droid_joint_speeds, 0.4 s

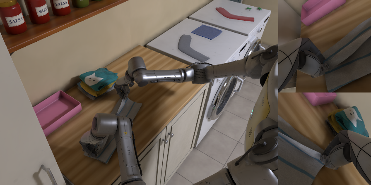R joints 45 27 -38 87 29 -86 40, 726 -173 32, -18 -6 -98, 98 6 -18, 0, tips 19 53 130, 18 65 136, 5 56 132, -11 56 131. L joints 43 35 -44 98 34 -87 54, 684 186 33, -19 1 -98, -98 -4 19, 0, tips 19 -51 131, 18 -64 136, 5 -57 133, -11 -55 131. Torso joints 768. Base. Camera 265 660 915, 31 -68 -67, -91 -41 0

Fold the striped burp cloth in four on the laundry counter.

[-0.11, 0.04, -0.06, 0.13, -0.24, 0.22, 0.11, 0.94, -0.012, -0.096, 0.044, 0.007, 0.058, 0.025, 0.001, 0.031, 0.012, 0.000, 0.018, 0.000, -0.11, 0.03, -0.03, 0.13, -0.30, 0.16, 0.09, 0.94, -0.012, 0.100, 0.045, 0.009, -0.058, 0.024, 0.001, -0.030, 0.014, 0.000, -0.018, 0.000, 0.001, 0.000, 0.000, 0.000]
